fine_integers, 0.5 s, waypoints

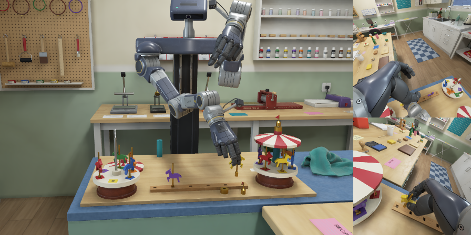R 697 74 109, 5 28 -96, 100 1 5, 3, tips 15 37 124, 23 54 126, 6 55 125, -10 41 58, -21 40 53. L 666 -4 434, 0 -50 -87, -100 0 0, 47, tips 15 -16 125, 24 -78 125, 7 -78 125, -10 -41 66, -21 -39 60. Base. Camera 1675 -220 470, -97 10 -21, 10 100 1
69724,7374,10854,-20718,-21135,-3496,264,1499,3668,12409,2327,5389,12599,620,5473,12519,-956,4100,5801,-2122,3995,5294,66644,-408,43381,19317,-19226,5176,4679,1509,-1623,12456,2355,-7787,12546,676,-7816,12536,-950,-4067,6615,-2128,-3949,6000,0,0,0

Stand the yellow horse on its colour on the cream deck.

70899,-2671,16298,-21212,-20715,-3571,0,1718,5583,11681,2097,4286,12168,531,4627,12061,-1019,4370,5545,-2122,4095,5094,66633,-463,43385,19324,-19231,5168,4720,1520,-1589,12459,2364,-7761,12557,681,-7836,12540,-994,-4044,6588,-2113,-3949,6013,-21,-18,2
